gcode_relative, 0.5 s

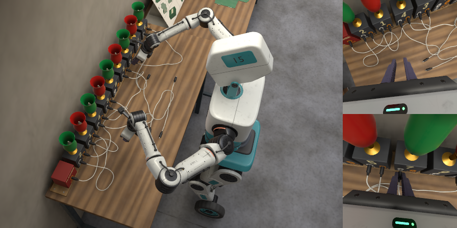R 646 -273 60, 46 -2 -89, -4 -100 0, 13. L 486 249 178, 27 -6 -96, -24 -97 0, 27. Base. Camera 103 968 1804, 12 -48 -87, -96 -29 3

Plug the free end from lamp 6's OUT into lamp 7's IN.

T1 G91 G1 X19.1 Y-1.0 Z0.2 A0.0 B0.0 C0.0 S0.2
M100 (base) -0.4 0.0 0.0
